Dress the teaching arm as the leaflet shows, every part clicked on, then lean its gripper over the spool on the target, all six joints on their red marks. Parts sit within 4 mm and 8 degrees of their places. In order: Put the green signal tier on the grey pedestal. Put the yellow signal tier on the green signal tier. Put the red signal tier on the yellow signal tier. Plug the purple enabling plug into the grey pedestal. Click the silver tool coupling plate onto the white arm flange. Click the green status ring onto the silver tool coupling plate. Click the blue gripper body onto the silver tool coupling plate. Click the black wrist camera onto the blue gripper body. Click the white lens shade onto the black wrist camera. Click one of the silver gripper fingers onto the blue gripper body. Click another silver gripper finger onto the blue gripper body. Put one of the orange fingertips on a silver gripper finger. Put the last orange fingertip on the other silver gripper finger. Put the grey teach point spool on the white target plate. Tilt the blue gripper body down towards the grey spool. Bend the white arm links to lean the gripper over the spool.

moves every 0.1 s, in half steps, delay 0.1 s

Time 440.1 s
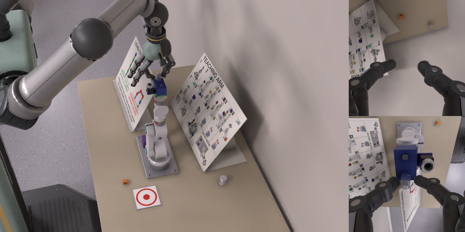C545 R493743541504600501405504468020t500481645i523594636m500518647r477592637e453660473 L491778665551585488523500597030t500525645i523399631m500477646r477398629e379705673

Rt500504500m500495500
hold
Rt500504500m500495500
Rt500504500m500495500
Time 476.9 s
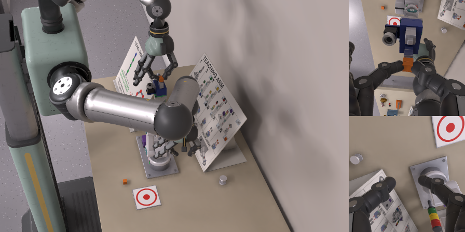C545 R517808510500600500400500497031t500475645i523598633m500524647r477601631e503702447 L495739534504597478596503527008t500515643i523422645m500489644r477412641e461666618

hold
hold
hold
L496508501
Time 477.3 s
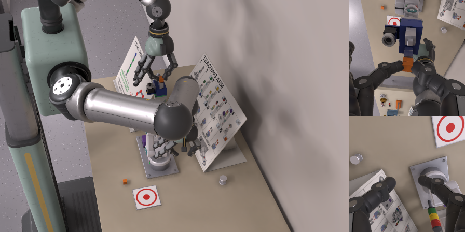C545 R517808510500600500400500497031t500475645i523598633m500524647r477601631e503702447 L495739534504597478596502527008t500515643i523422645m500489644r477412641e462667619

L496512501
L496514501
L498516501
hold
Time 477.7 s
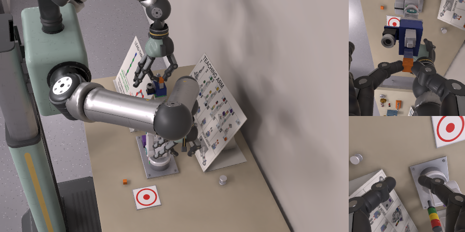C545 R517808510500600500400500497031t500475645i523598633m500524647r477601631e503702447 L495740534504597478596502527008t500515643i523422645m500489644r477412641e462667619

hold
L496506501
L496502501
L496500501
L496496501
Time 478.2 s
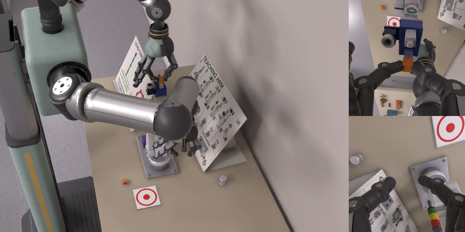C545 R517808510500600500400500497031t500475645i523598633m500524647r477601631e503702447 L495740533504597478596502527008t500515643i523422645m500489644r477412641e462667619

hold
hold
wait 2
L495498503
hold
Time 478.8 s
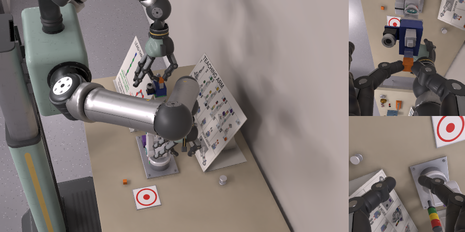C545 R517808510500600500400500497031t500475645i523598633m500524647r477601631e503702447 L495740533503598478596503527008t500515643i523422645m500489644r477412641e462667618

hold
Lt500476488m500536476
Lt500492497m500514494r500499500
Lt500501500m500500501
Lm500499500
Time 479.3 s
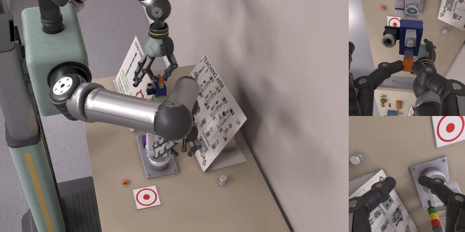C545 R517808510500600500400500497031t500475645i523598633m500524647r477601631e503702447 L495740534503598478596503527009t500516643i523422645m500489645r477412641e462667619

hold
Lt500500499m500500499
Lt500501499m500499499
hold
Lr500500501
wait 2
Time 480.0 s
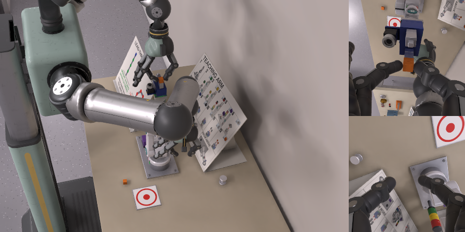C545 R517808510500600500400500497031t500475645i523598633m500524647r477601631e503702447 L495740534503598478596503527014t500519643i523422645m500486644r477411640e462667619

hold
L497496503t500499500
L496478507
L494462519
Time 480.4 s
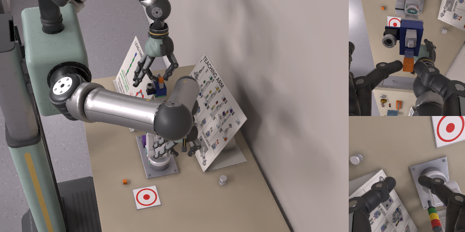C545 R517808510500600500400500497031t500475645i523598633m500524647r477601631e503702447 L495740534503598478596503527014t500519643i523422645m500486644r477413642e462667619

L489482557502500499500t500500501i500496498m500498501r500496498e477488541
L481516597504500499500t500502502i500486492m500496502r500494496e476502574
L480540615506500502500i500483489m500495502r500489492
L482550616508500502500t500504501i500484489m500494501r500489492
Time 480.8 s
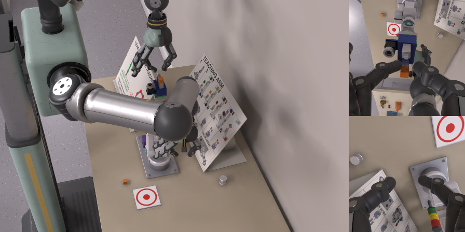C545 R516808510500600500400500497031t500475645i523598633m500524647r477601631e503702447 L493737545504598480596502527016t500519643i523417643m500485645r477411640e457665628

L484554610508500500500t500507501i500488491m500492501r500491493
L482554607510500501500t500510501m500490501r500496496
L479554611510500501500t500512501i500495496m500488501r500496496e467524567
L479552611510500501500t500513500m500488500r500497497e455510560
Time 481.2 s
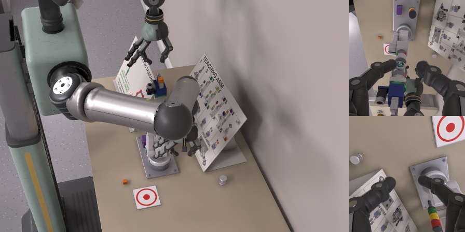C545 R517808510500600500400500497031t500475645i523598633m500524647r477601631e503702446 L489749570503599485596502527030t500525645i523400631m500477646r477401632e452671647

L481552611510500501500t500513500m500488500e451506552
L481552611510500503500t500511500i500499499m500490500e455516553
L482550609510500503500m500493500e461526553
L481550611510500501500e455520547
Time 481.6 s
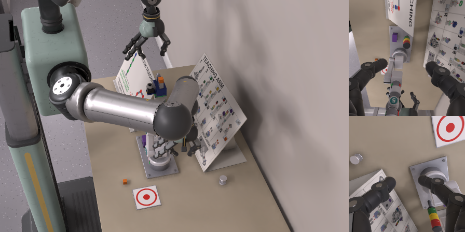C545 R516808510500600500400500497031t500475645i523598633m500524647r477601631e503702446 L485761594501600492596501527058t500538645i523398629m500463647r477398629e442675660

L481550613508500500500e447514543
L482546609508500500500e452522542
L482540595508500500500e464528537
L486532575e472528529
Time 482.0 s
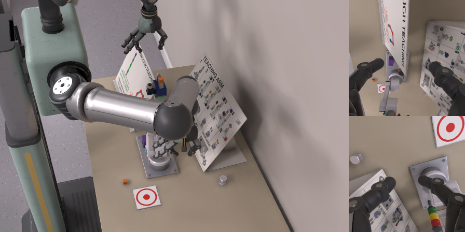C545 R517808510500600500400500497031t500475645i523598633m500524647r477601631e503702446 L482772618500600497596501527065t500542645i523398629m500459647r477398629e430679671

L491520552
L494512534
L495504515504500501500
L497500503
